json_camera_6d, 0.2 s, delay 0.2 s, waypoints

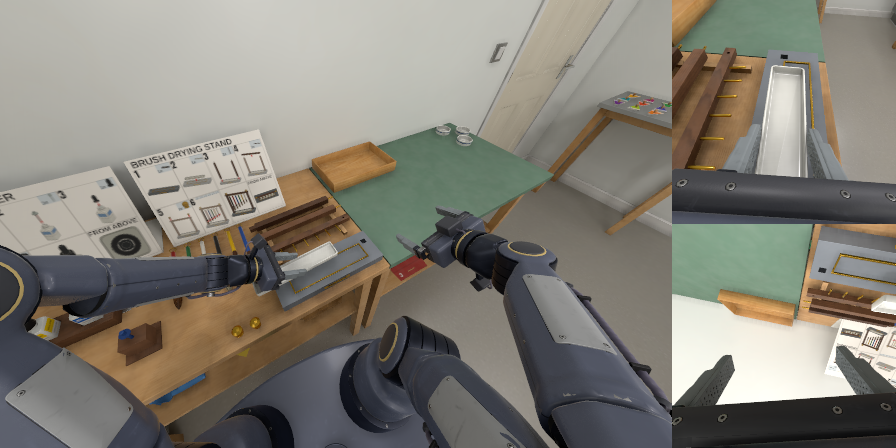R 203 2 530, -32 -30 90, -82 56 -10, 110. L -110 114 635, 70 5 71, 51 66 -54, 49. Base. Camera 1502, 0 -66 -75
{"right": {"position": [0.203, 0.002, 0.530], "rotation": [0.474, 0.770, 0.426, -0.821, 0.562, -0.102], "gripper": 0.110}, "left": {"position": [-0.110, 0.114, 0.635], "rotation": [0.500, -0.746, -0.440, 0.513, 0.664, -0.544], "gripper": 0.049}, "base": [0.000, 0.000, 0.000]}

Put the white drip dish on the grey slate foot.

{"right": {"position": [0.202, 0.002, 0.530], "rotation": [0.474, 0.770, 0.428, -0.821, 0.562, -0.102], "gripper": 0.110}, "left": {"position": [-0.029, 0.111, 0.674], "rotation": [0.522, -0.749, -0.408, 0.496, 0.656, -0.569], "gripper": 0.039}, "base": [0.001, -0.001, -0.001]}
